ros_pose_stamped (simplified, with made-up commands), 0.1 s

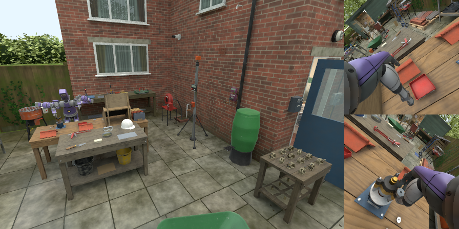R 499 -155 977, 0 0 -100, 99 15 0, 25, tips 15 27 124, 25 67 126, 6 66 125, -10 42 58. L 499 253 1097, 0 0 -100, -100 0 0, 72, tips 15 12 123, 15 -106 124, 6 -44 74, -10 -40 66. Base. Camera 4046 598 2097, -86 39 -34, 41 91 1
right_pose: {position: {x: 0.4992, y: -0.1553, z: 0.9774}, orientation: {x: 0.652, y: 0.758, z: 0.000, w: 0.002}}
right_gripper: {position: 0.0250}
right_thumb: {thumb_x: 0.0149, thumb_y: 0.0268, thumb_z: 0.1239}
right_index: {index_x: 0.0249, index_y: 0.0673, index_z: 0.1258}
right_middle: {middle_x: 0.0063, middle_y: 0.0663, middle_z: 0.1250}
right_ring: {ring_x: -0.0100, ring_y: 0.0416, ring_z: 0.0577}
left_pose: {position: {x: 0.4985, y: 0.2532, z: 1.0974}, orientation: {x: 0.707, y: -0.707, z: 0.000, w: 0.000}}
left_gripper: {position: 0.0719}
left_thumb: {thumb_x: 0.0152, thumb_y: 0.0123, thumb_z: 0.1230}
left_index: {index_x: 0.0154, index_y: -0.1056, index_z: 0.1238}
left_middle: {middle_x: 0.0061, middle_y: -0.0437, middle_z: 0.0740}
left_ring: {ring_x: -0.0098, ring_y: -0.0404, ring_z: 0.0660}
base: {forward: 0.0000, left: 0.0000, turn_left: 0.000}

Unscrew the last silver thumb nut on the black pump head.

right_pose: {position: {x: 0.4988, y: -0.1563, z: 0.9764}, orientation: {x: 0.669, y: 0.744, z: 0.000, w: 0.002}}
right_gripper: {position: 0.0281}
right_thumb: {thumb_x: 0.0149, thumb_y: 0.0252, thumb_z: 0.1239}
right_index: {index_x: 0.0239, index_y: 0.0703, index_z: 0.1258}
right_middle: {middle_x: 0.0062, middle_y: 0.0679, middle_z: 0.1243}
right_ring: {ring_x: -0.0100, ring_y: 0.0406, ring_z: 0.0597}
left_pose: {position: {x: 0.4985, y: 0.2529, z: 1.0975}, orientation: {x: 0.707, y: -0.707, z: 0.000, w: 0.000}}
left_thumb: {thumb_x: 0.0151, thumb_y: 0.0120, thumb_z: 0.1231}
left_index: {index_x: 0.0157, index_y: -0.1057, index_z: 0.1242}
left_middle: {middle_x: 0.0061, middle_y: -0.0437, middle_z: 0.0739}
left_ring: {ring_x: -0.0098, ring_y: -0.0404, ring_z: 0.0659}
base: {forward: 0.0000, left: -0.0001, turn_left: 0.000}
